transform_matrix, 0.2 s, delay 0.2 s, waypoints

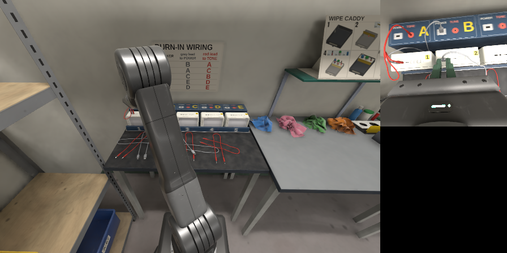R 664 270 170, 59 2 -81, 3 -100 0, 11. Base. Head 3 38. Camera -82 6 623, 79 4 -62, 5 -100 0
matrix: 0.807 0.032 0.590 0.664 0.025 -0.999 0.021 0.270 0.590 -0.002 -0.807 0.170; gripper: 0.011
base: 0.000 0.000 0.000
head: 0.052 0.662

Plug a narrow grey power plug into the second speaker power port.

matrix: 0.796 0.035 0.604 0.673 0.028 -0.999 0.021 0.266 0.604 0.000 -0.797 0.152; gripper: 0.000
